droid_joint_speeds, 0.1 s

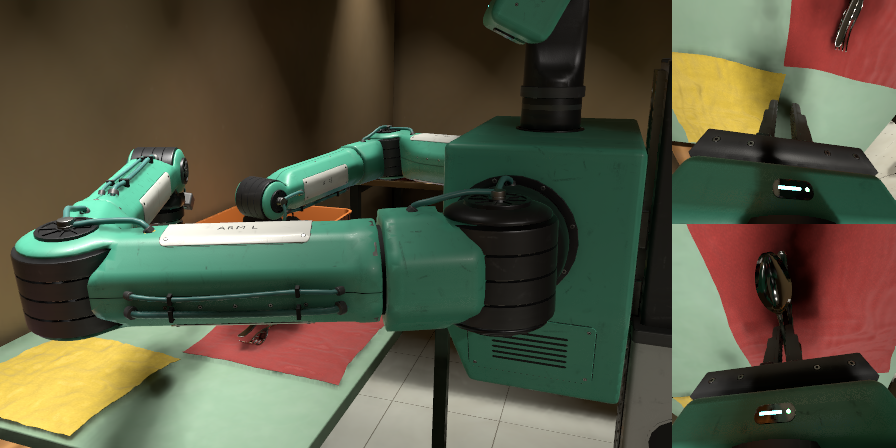R joints 88 36 -95 110 -94 85 -16, 531 -118 36, 0 0 -100, -100 -1 0, 6. L joints 88 25 -83 93 88 -96 -21, 603 67 110, 1 0 -100, -100 -1 -1, 20. Torso joints 534. Base. Camera -11 852 489, 37 -89 -26, -92 -38 -1

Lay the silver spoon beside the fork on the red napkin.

[-0.03, -0.01, -0.02, -0.01, -0.03, -0.03, 0.00, 0.97, 0.00, 0.00, 0.00, 0.00, 0.00, 0.00, 0.00, 0.82, 0.000, 0.000, 0.000, 0.00]
